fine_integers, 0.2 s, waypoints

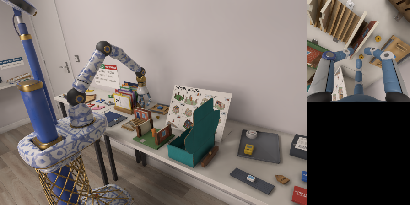R 534 -77 926, -1 -1 -100, 100 5 -1, 30, tips 0 -23 146, 20 12 146, -20 12 146. Base. Camera -496 -1165 1548, 67 64 -38, 66 -75 -10
53392,-7722,92640,-21670,-22673,222,3007,0,-2281,14622,2021,1186,14623,-1975,1151,14636,0,0,0

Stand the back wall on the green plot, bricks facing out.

53988,-6684,91623,-22116,-22253,146,2991,0,-2270,14600,2026,1197,14618,-2028,1192,14633,6,11,0
